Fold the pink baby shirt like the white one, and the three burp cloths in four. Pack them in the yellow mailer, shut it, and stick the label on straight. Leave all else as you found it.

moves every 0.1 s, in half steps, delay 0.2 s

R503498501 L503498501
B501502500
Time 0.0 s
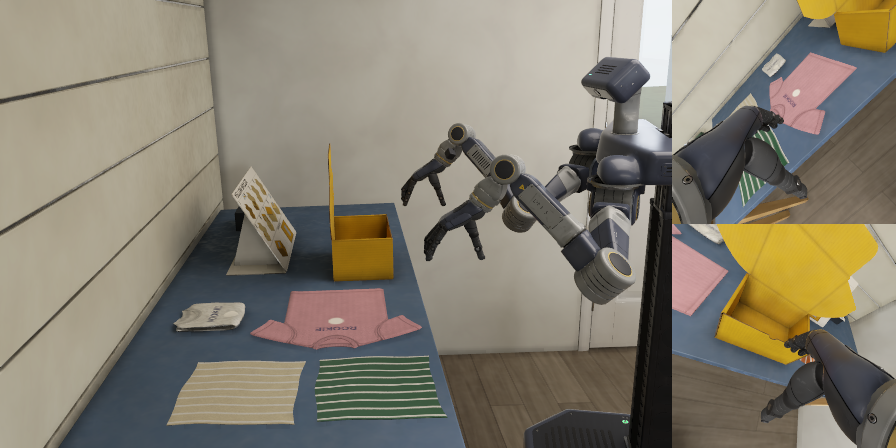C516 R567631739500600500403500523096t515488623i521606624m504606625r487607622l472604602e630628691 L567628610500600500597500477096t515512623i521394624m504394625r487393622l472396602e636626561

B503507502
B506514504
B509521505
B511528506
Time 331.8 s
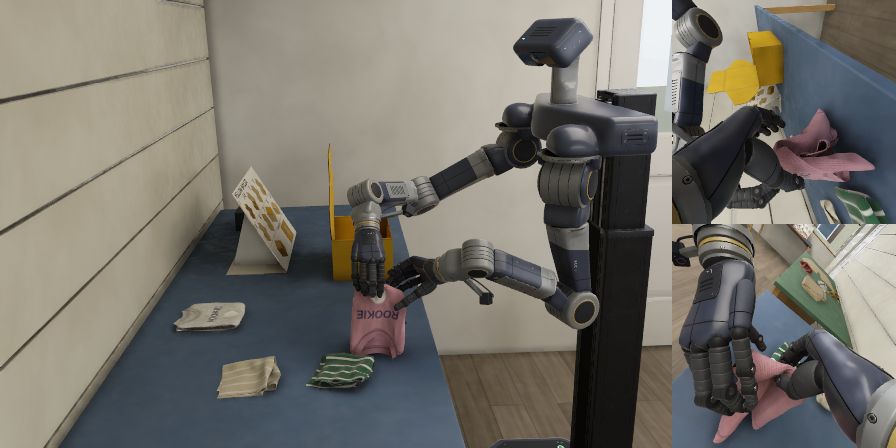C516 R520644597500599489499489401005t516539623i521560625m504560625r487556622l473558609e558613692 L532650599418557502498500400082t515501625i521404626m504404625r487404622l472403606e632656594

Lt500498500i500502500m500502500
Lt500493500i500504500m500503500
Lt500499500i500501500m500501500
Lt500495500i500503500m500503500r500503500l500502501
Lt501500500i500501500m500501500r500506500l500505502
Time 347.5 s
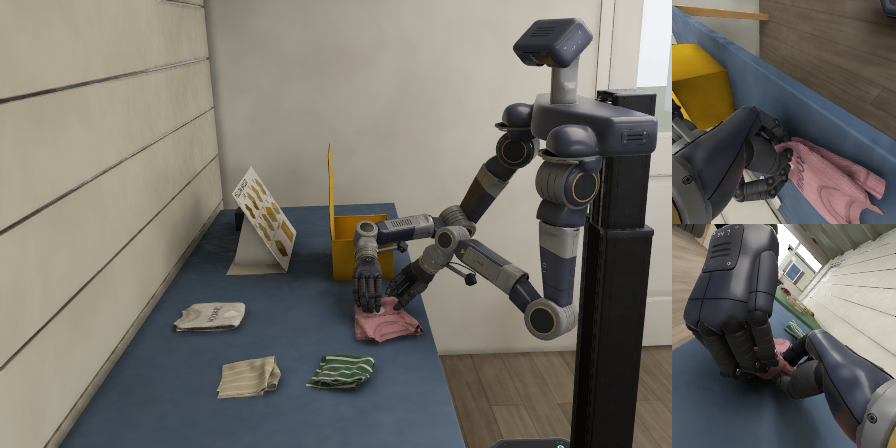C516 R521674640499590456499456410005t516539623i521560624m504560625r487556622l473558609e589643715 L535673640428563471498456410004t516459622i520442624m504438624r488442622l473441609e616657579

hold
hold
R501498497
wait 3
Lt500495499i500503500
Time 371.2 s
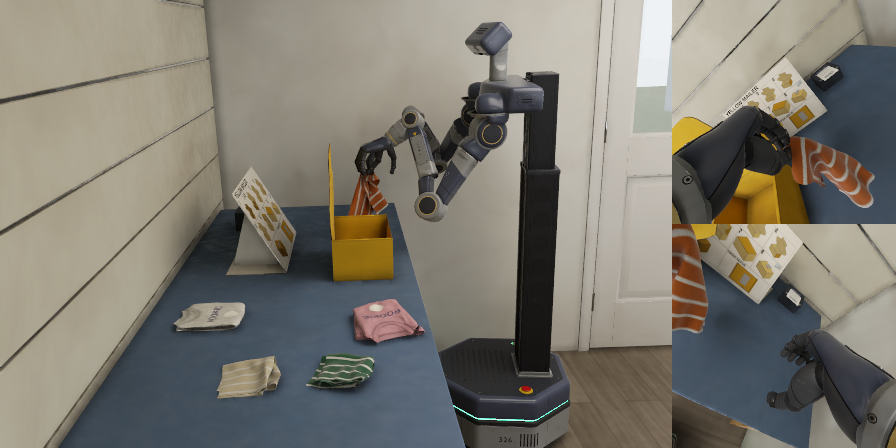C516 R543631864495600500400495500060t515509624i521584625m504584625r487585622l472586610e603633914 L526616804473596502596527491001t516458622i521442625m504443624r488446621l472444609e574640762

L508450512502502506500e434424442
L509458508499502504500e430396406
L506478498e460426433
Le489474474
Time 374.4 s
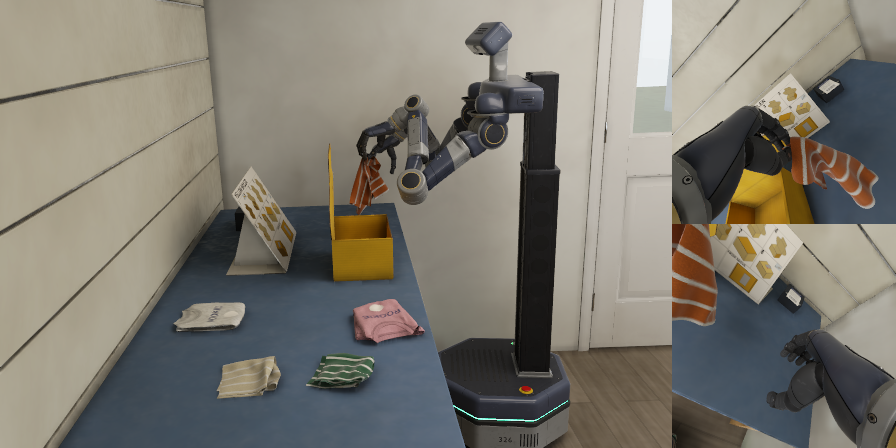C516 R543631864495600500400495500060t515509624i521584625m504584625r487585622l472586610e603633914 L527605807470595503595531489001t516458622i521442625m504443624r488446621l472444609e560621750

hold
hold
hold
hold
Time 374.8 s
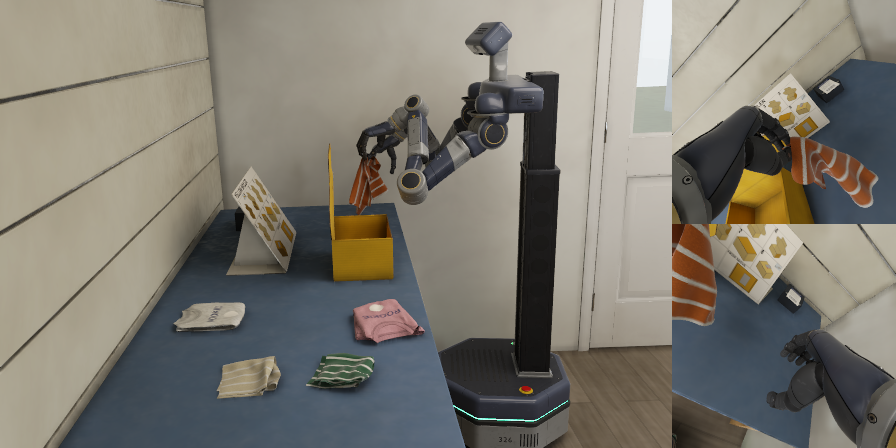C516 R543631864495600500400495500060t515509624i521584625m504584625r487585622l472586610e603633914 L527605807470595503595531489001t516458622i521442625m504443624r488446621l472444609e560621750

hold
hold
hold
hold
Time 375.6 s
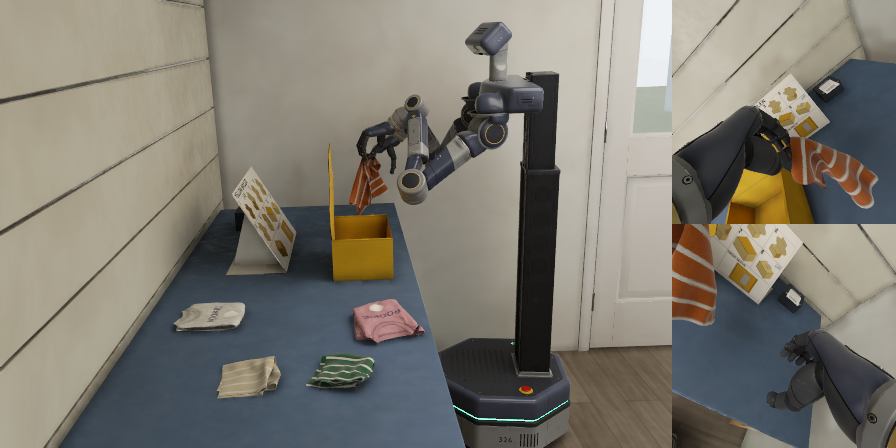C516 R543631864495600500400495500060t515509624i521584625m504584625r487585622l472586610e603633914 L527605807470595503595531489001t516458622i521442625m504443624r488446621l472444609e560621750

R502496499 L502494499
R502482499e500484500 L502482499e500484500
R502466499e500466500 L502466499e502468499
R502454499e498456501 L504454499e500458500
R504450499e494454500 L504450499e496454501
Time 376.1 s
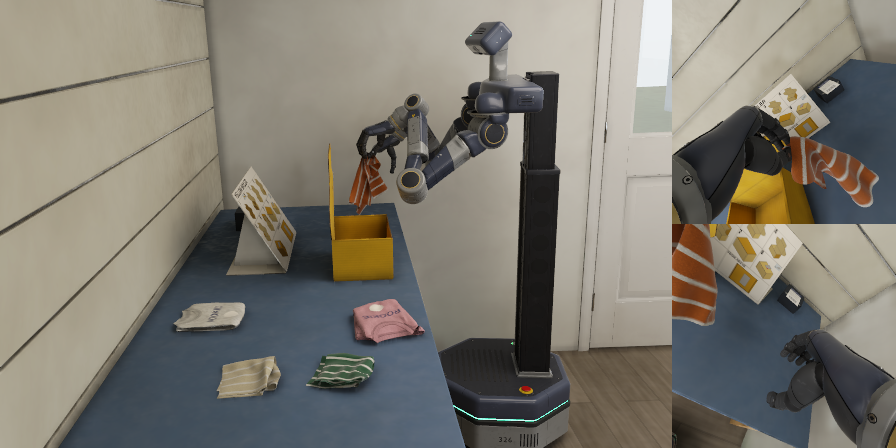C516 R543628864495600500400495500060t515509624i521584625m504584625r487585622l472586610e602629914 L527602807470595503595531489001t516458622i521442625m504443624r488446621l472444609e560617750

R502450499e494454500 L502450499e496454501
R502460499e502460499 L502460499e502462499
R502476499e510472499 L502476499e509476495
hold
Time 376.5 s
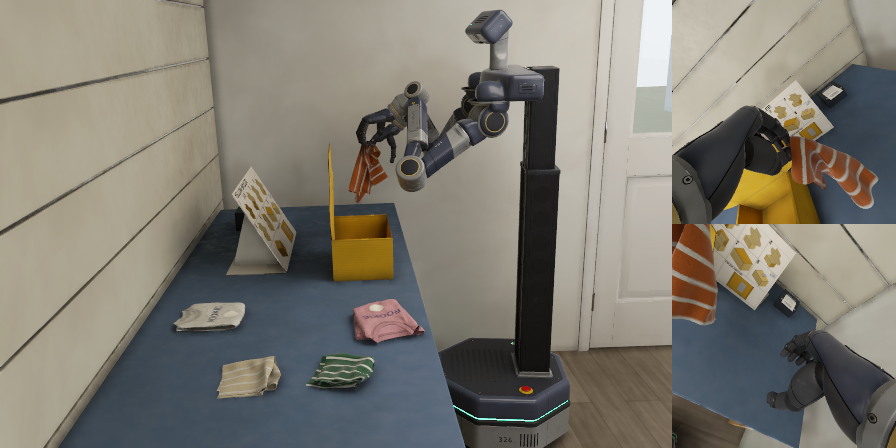C516 R543618864495600500400495500060t515509624i521584625m504584625r487585622l472586610e602620914 L527591807469595503595531490001t516458622i521442625m504443624r488446621l472444609e559607750

hold
hold
hold
hold
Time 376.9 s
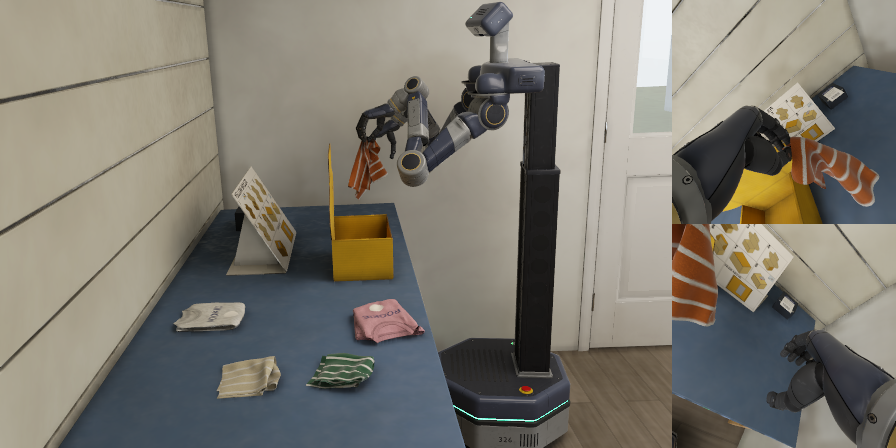C516 R543616864495600500400495500060t515509624i521584625m504584625r487585622l472586610e603618914 L527590807470595503595531489001t516458622i521442625m504443624r488446621l472444609e560606750

hold
hold
hold
hold
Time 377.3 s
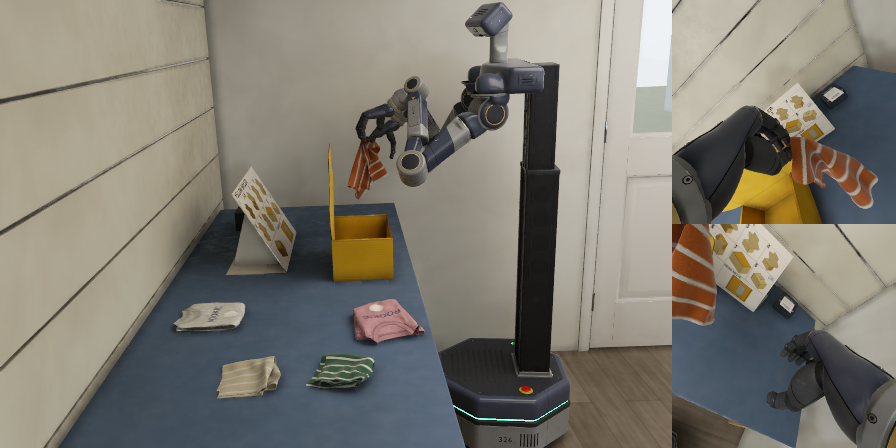C516 R543616864495600500400495500060t515509624i521584625m504584625r487585622l472586610e603618914 L527590807470595503595531489001t516458622i521442625m504443624r488446621l472444609e560606750

hold
hold
hold
hold
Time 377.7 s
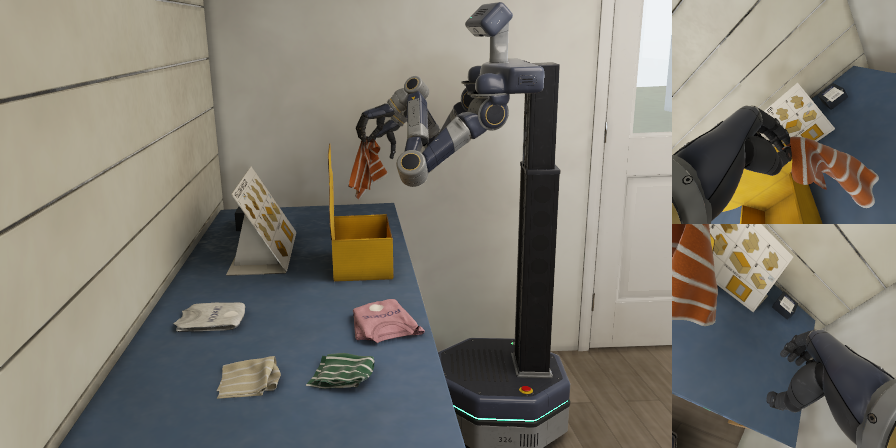C516 R543616864495600500400495500060t515509624i521584625m504584625r487585622l472586610e603618914 L527590807470595503595531489001t516458622i521442625m504443624r488446621l472444609e560606750

hold
R499510503487500500500 L499498498500512500500
R496520506475500500500 L497498499500522500500
R495524504468500500500 L497498497500526500500
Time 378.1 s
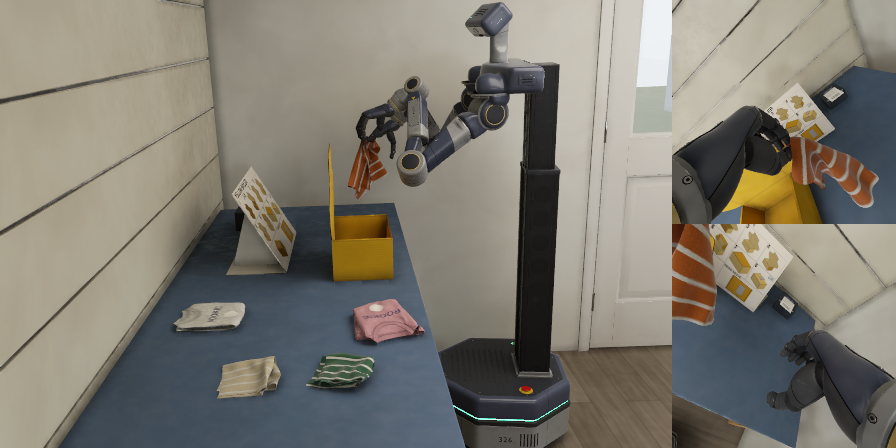C516 R543616864495600499400495500060t515509624i521584625m504584625r487585622l472586610e605620913 L527590807470595504594531488001t516458622i521442625m504443624r488446621l472444609e561606749

R495522504468500500500 L497498497498526501500
R494524502468500500500 L497498497498526501500
R494524502468500500500 L495500498499528498500
R494524500468500500500 L494498496499526498500
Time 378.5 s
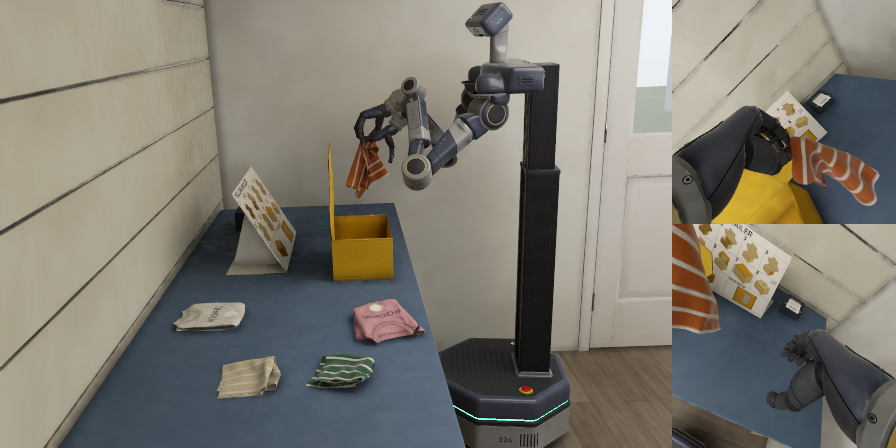C516 R542621864495598479400495501060t515509624i521584625m504584625r487585622l472586610e614627910 L526590807471595508591530472001t516458622i521442625m504443624r488446621l472444609e563609745

R493524498470500500500 L495498498500526500500
R492524496470500500500 L496500499500526500500
R494524496468500500500 L495500498499526498500
R494524494468500500500 L497498497499526498500
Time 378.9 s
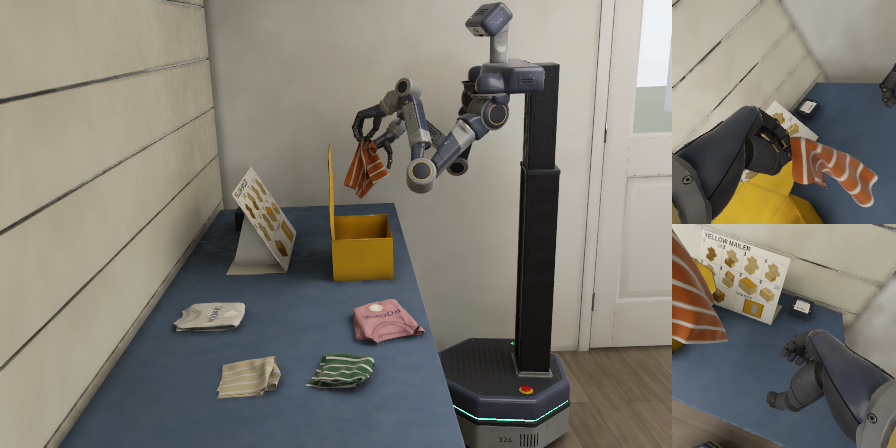C516 R540627863496589454400496502060t515509624i521584625m504584625r487585622l472586610e626635900 L524590806474596513583529452001t516458622i521442625m504443624r488446621l472444609e567611741

R493522492470500500500 L497498497500526500500e507500485
R495522491470500500500 L495498498500526500500
R494522489468500500500 L495498498500526500500
R494522489468500500500 L495498498499526498500
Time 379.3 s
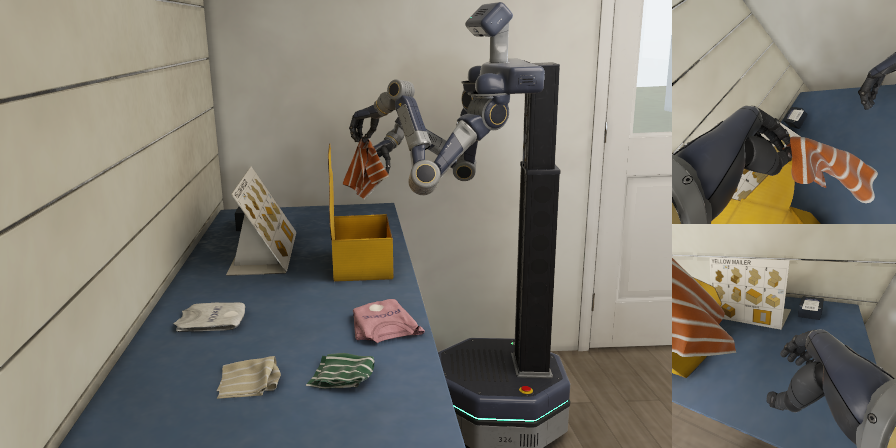C516 R538631861496577436400497502060t515509624i521584625m504584625r487585622l472586610e630638894 L523590806478596517573528438001t516458622i521442625m504443624r488446621l472444609e568611739

R494522487470500500500 L496498499499528498500
R493520486470500500500 L496498499500528500500
R495520485468500500500 L495500498500526500500
R495520485470500500500 L495500498499526498500
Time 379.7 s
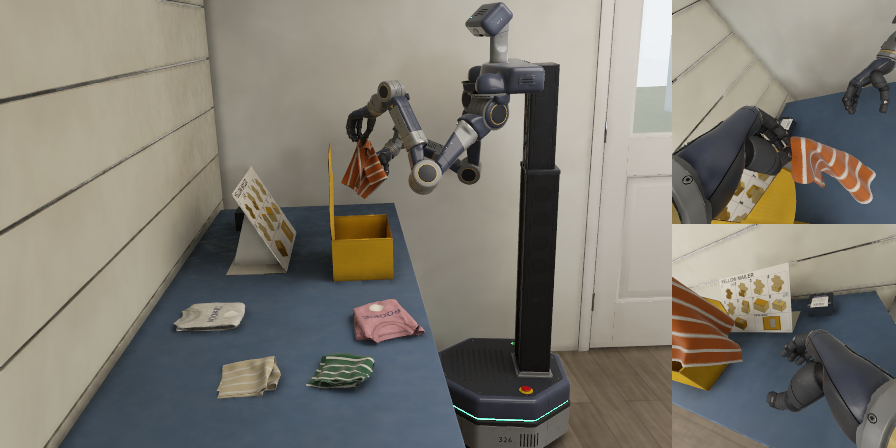C516 R536636858496558418400498503060t515509624i521584625m504584625r487585622l472586610e634641886 L522590806483596521557527423001t516458622i521442625m504443624r488446621l472444609e568610738

R494518483470500500500 L496498499499526498500
R494518483468500500500 L496498499498526501500
R496518482468500500500 L496498499498526501500
R495516480470500500500 L496498499499526498500
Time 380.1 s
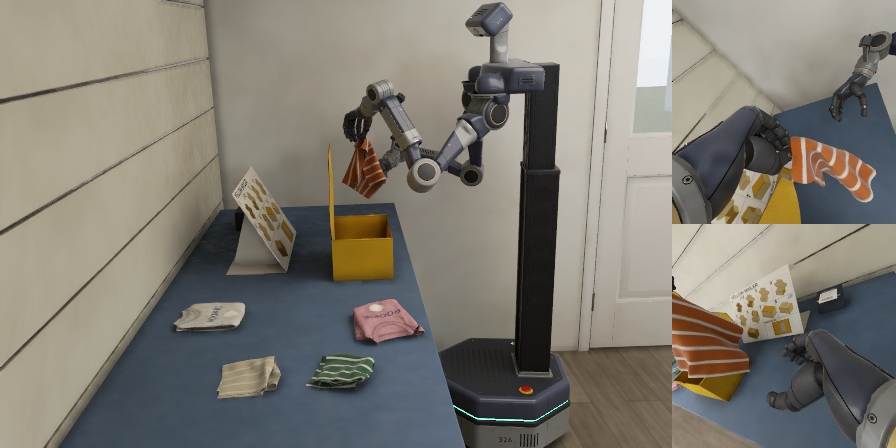C516 R534640854497537407400498503060t515509624i521584625m504584625r487585622l472586610e635641882 L520590806488597523541526413001t516458622i521442625m504443624r488446621l472444609e566608738

R495516479470498500500 L495498498499526498500
R495516479470498500500 L495500498499526498500
R495514480470500500500 L496500499498524501500
R498508488 L498498501498514501500
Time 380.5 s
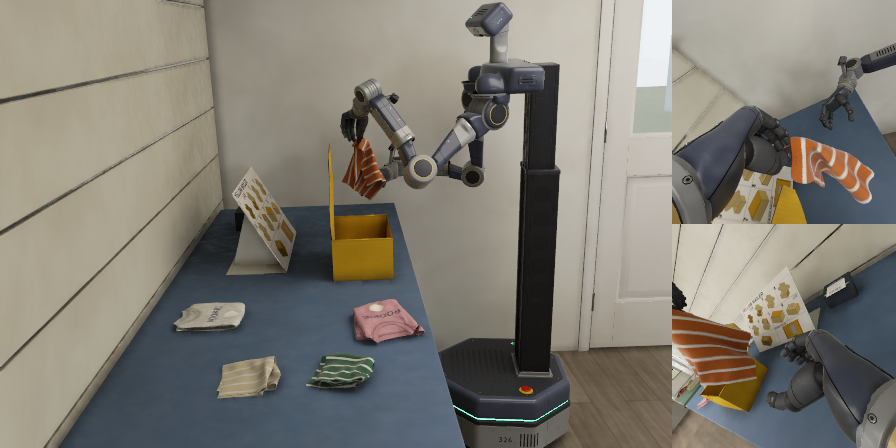C516 R533643849498514401400499502060t515509624i521584625m504584625r487585622l472586610e635642881 L519590805494597524523525406001t516458622i521442625m504443624r488446621l472444609e563605739

R501502497494500500500
hold
hold
hold
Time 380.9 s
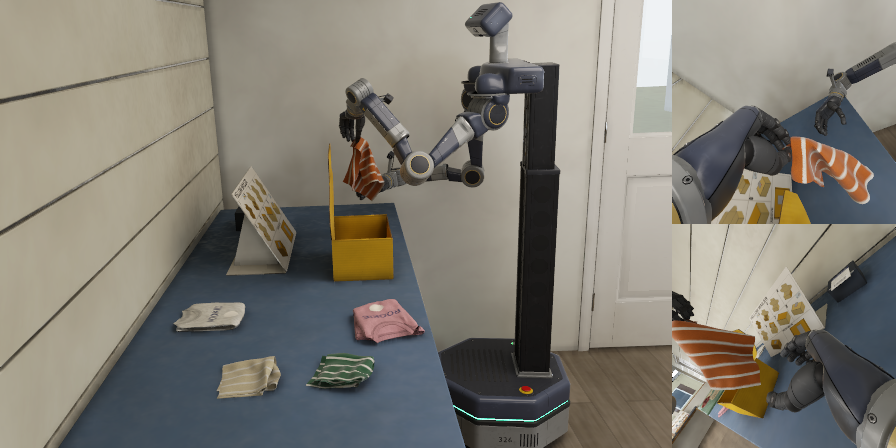C516 R532644847498503400400500502060t515509624i521584625m504584625r487585622l472586610e635642881 L518590805496597524514524404001t516458622i521442624m504443624r488446621l472444609e562604740

hold
hold
hold
hold
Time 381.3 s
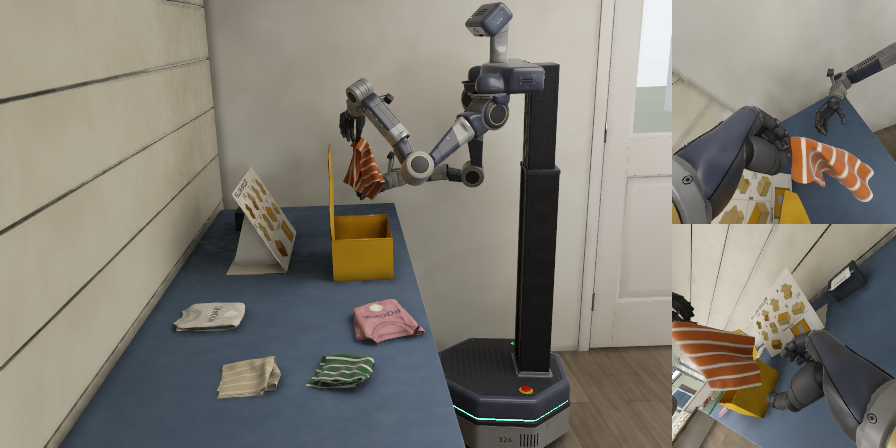C516 R532644847498503400400500502060t515509624i521584625m504584625r487585622l472586610e635642881 L518590805496597524515524404001t516458622i521442625m504443624r488446621l472444609e562604740

hold
hold
hold
hold
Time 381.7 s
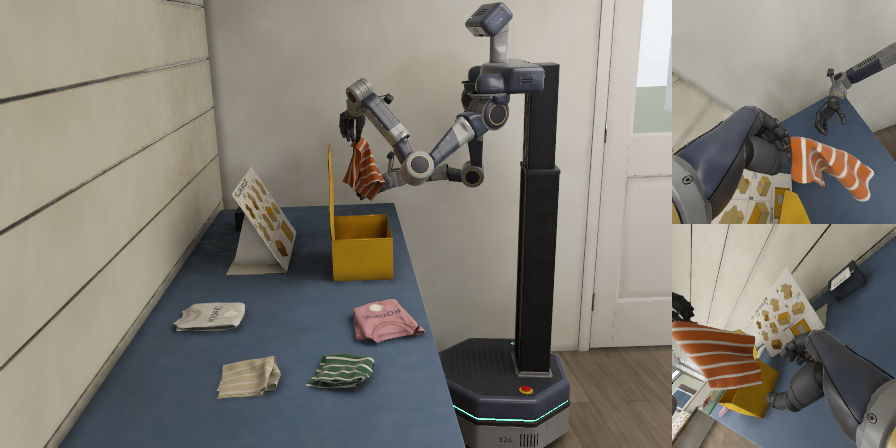C516 R532644847498503400400500502060t515509624i521584625m504584625r487585622l472586610e635642881 L518590805496597524515524404001t516458622i521442625m504443624r488446621l472444609e562604740

hold
hold
hold
hold
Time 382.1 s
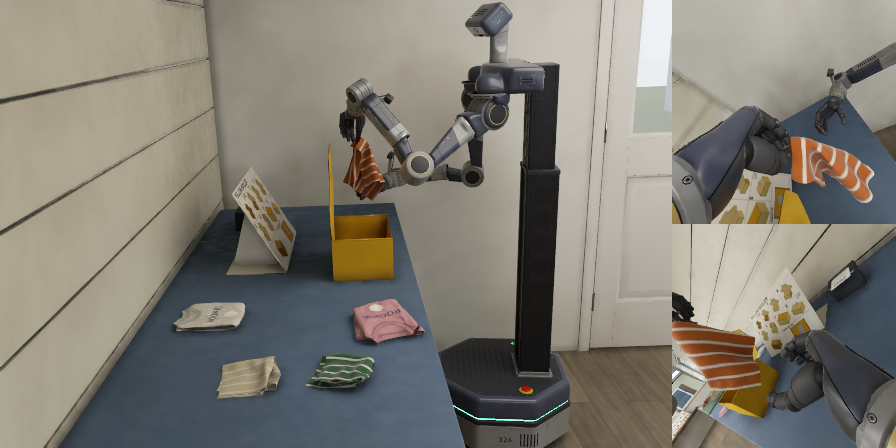C516 R532644847498503400400500502060t515509624i521584625m504584625r487585622l472586610e635642881 L518590805496597524515524404001t516458622i521442625m504443624r488446621l472444609e562604740

hold
hold
hold
hold
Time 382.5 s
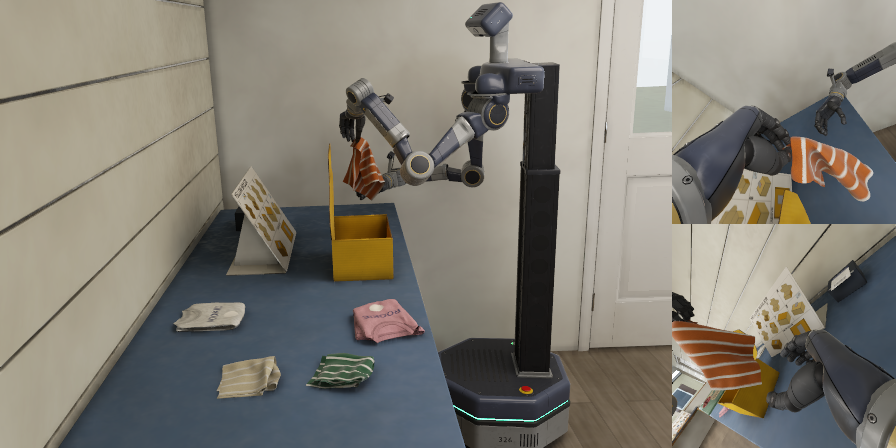C516 R532644847498503400400500502060t515509624i521584625m504584625r487585622l472586610e635642881 L518590805496597524515524404001t516458622i521442625m504443624r488446621l472444609e562604740

hold
hold
hold
hold
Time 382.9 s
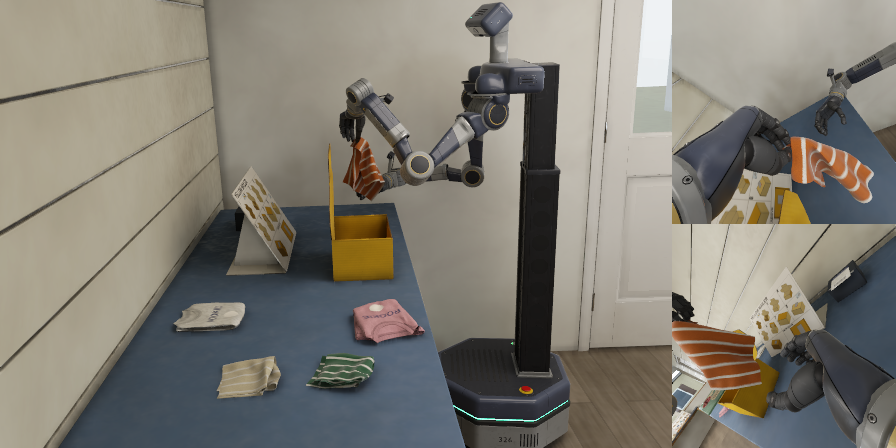C516 R532644847498503400400500502060t515509624i521584625m504584625r487585622l472586610e635642881 L518590805496597524515524404001t516458622i521442625m504443624r488446621l472444609e562604740

hold
hold
hold
hold
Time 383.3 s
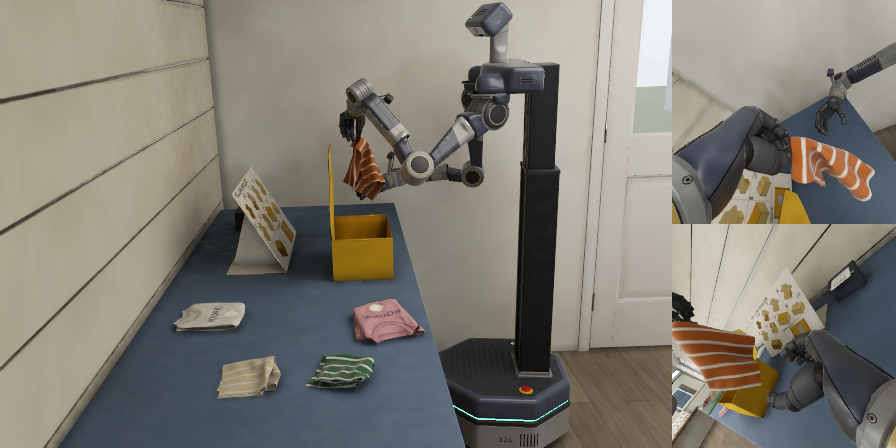C516 R532644847498503400400500502060t515509624i521584625m504584625r487585622l472586610e635642881 L518590805496597524515524404001t516458622i521442625m504443624r488446621l472444609e562604740

hold
hold
hold
hold
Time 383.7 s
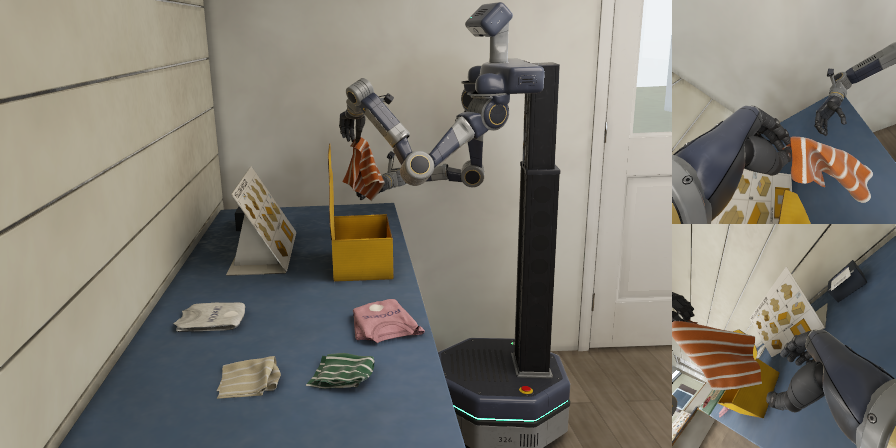C516 R532644847498503400400500502060t515509624i521584625m504584625r487585622l472586610e635642881 L518590805496597524515524404001t516458622i521442625m504443624r488446621l472444609e562604740

R503500501500502500500 L503498501
R506500504501510502500 L503498508500490500500
R506500506499518504500t500501500r500499500l500499500 L503498514500476500500
R507500508498522505500i500499500m500499500 L506498517500472500500
R507500508498522505500 L506498517501472502500e507508496
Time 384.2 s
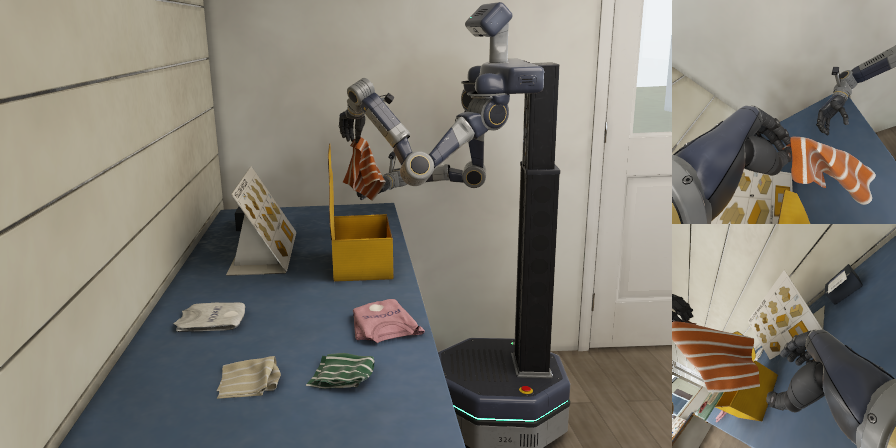C516 R532644848491503400400498509059t515509624i521584625m504584625r487585622l472586610e638642876 L518590807494597523523524406001t516458622i521442625m504443624r488446621l472444609e563605740

R505500509499522504500t500505500i500497500m500498500 L505500520501472502500
R505502509498522505500t500501500i500499500m500499500r500499500l500499500 L504500518500472500500
R505502509498522505500t500505500i500497500m500498500 L504498518502472499500
R504500507498522505500t500499500i500499500m500499500r500499500 L504498518502472499500
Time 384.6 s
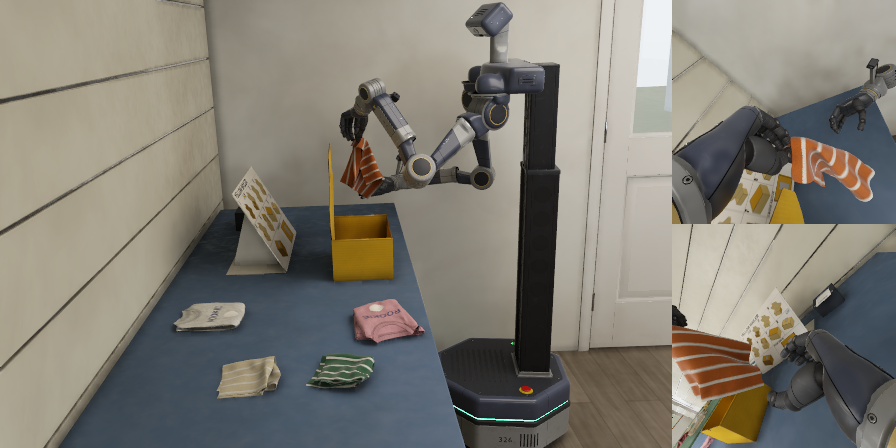C516 R532644850474501403404495526055t515512625i521582625m504583625r487584622l472585610e643642865 L518590811489597521542524413001t516458622i521442624m504443624r488446621l472444609e564606740

R503498508498522505500i500501500e513492453 L504498518500472500500
R503500508498522505500t500499500i500501500r500499500 L505500520498472501500
R499500504498522505500 L504500518500472500500
R498498501498522505500t500501500i500499500m500499500r500499500l500499500 L504498518500472500500
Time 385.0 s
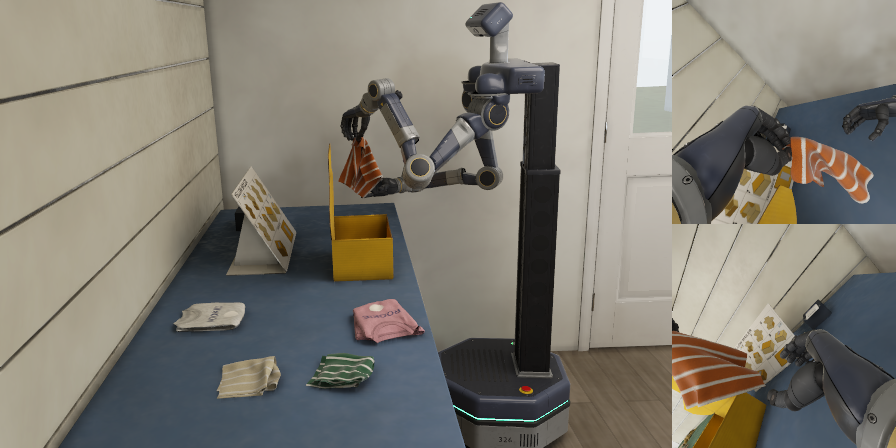C516 R532644852458498409410492542055t515512625i521582625m504582626r487583622l472584610e647640855 L518590814485597519560524424001t516458622i521442624m504443624r488446621l472444609e563607742

R497498499499522504500 L505498520500470500500
R497498497499522504500r500499500 L505498520501470502500
R498496494498522505500i500499500m500499500 L504498518499472503500
R497496492498522505500r500498500l500499500 L502498518498472501500
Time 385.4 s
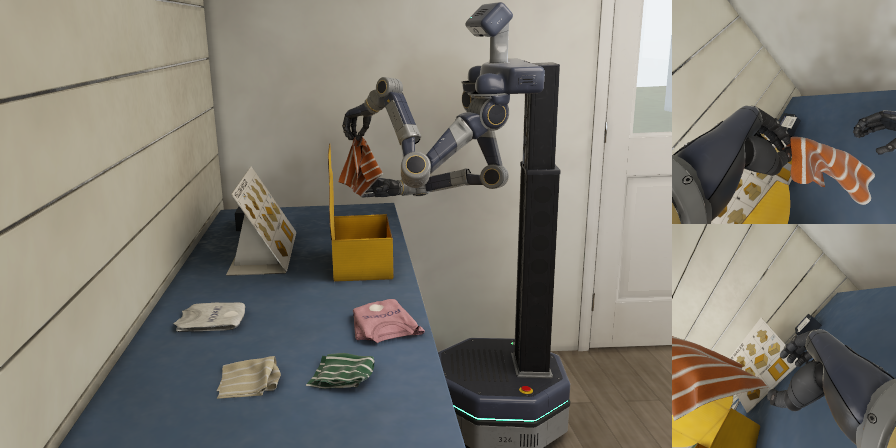C516 R530644852443496418418490557053t515513625i521581625m504581626r487582622l472583610e649638847 L519590818481597516575525439001t516458622i521443624m504443624r488446621l472444609e561606746

R497498492498522505500t500505500i500497500m500498500 L502498518500472500500
R497498492498522505500t499500500i500499500m500499500 L504500518500472500500
R499498492498522505500t500505500i500497500m500498500 L505498520500472500500e483480525
R499498492498520505500t500499500i500501500m500500499 L504498518500474500500
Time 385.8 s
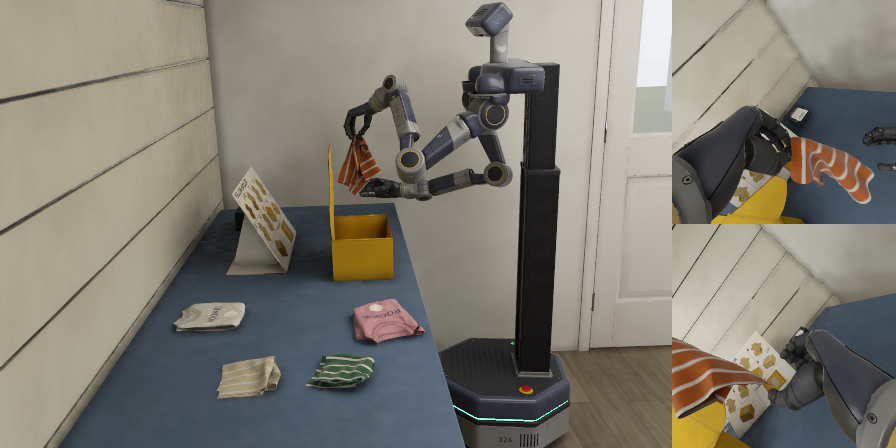C516 R529644851431492428429488570049t515515625i521579625m504580626r487580622l472582610e650633837 L519590822478597511587525457001t516458622i521443624m504443624r488446621l472444609e558603751

R500498494499514504500i500501500 L503498509500484500500
Ri500501500m500501500
hold
hold
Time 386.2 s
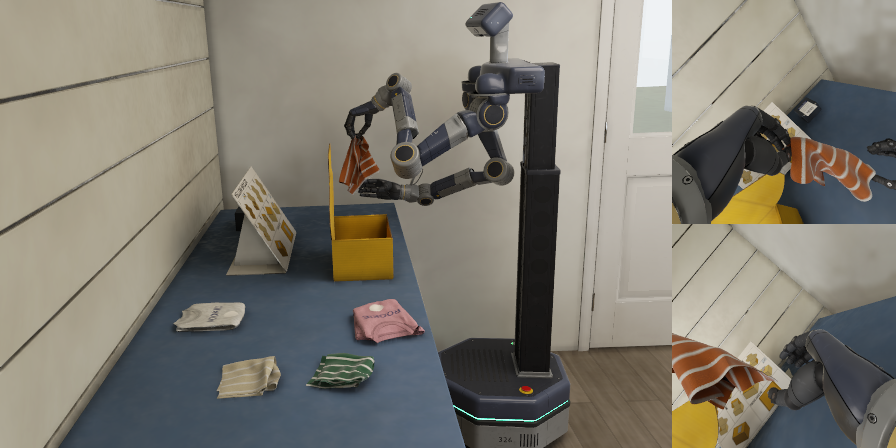C516 R528643850424490436438487577049t515515625i521579625m504579625r487580622l472582610e648629830 L519589824477597508591525468001t515458622i521443624m504443624r488446621l472444609e556600755

hold
hold
hold
hold
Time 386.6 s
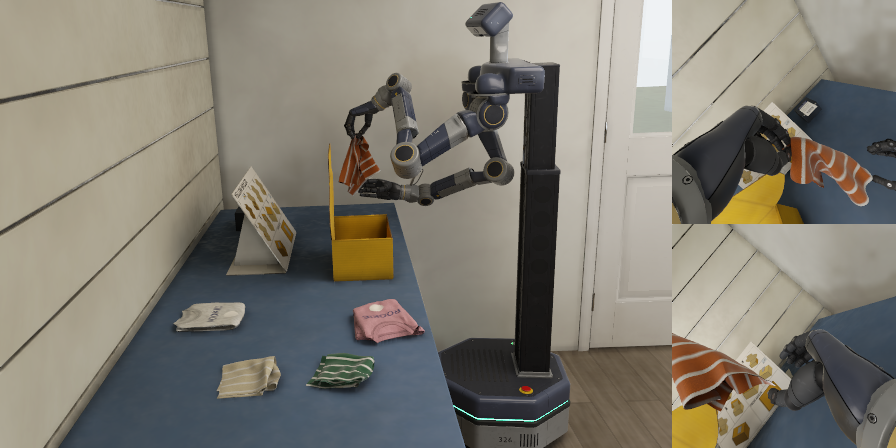C516 R528643850424490436437487577050t515515625i521579625m504580625r487580622l472582610e648630830 L519589824477597508591525468001t515458622i521443624m504443624r488446621l472444609e556600755

hold
hold
hold
hold
